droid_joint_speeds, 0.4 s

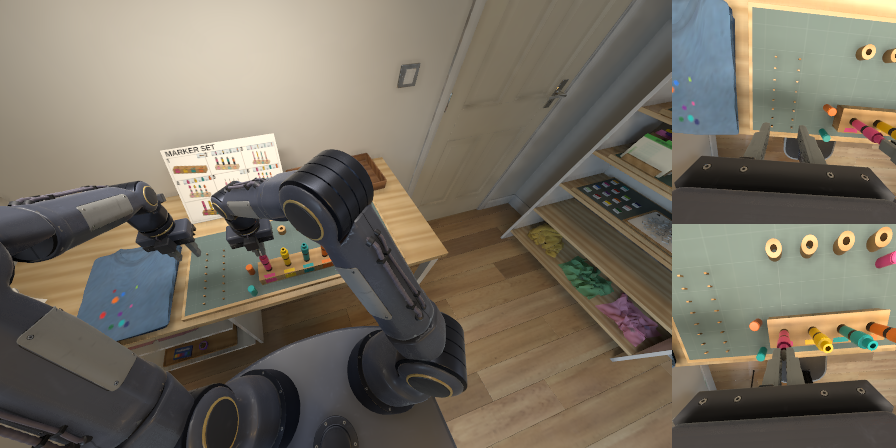R joints -51 55 -19 81 -1 58 38, 444 104 171, 1 0 -100, 1 -100 0, 6. L joints -4 26 -14 96 -16 57 0, 471 296 200, 0 -1 -100, 1 -100 1, 40. Torso joints 552. Base. Camera 45 -19 759, 59 -17 -79, -28 -96 0

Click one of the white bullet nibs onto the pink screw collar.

[0.01, 0.05, 0.01, 0.01, 0.00, -0.05, 0.00, 1.00, 0.00, 0.01, 0.00, -0.01, 0.00, 0.00, 0.00, 0.64, -0.001, 0.000, 0.000, 0.000]
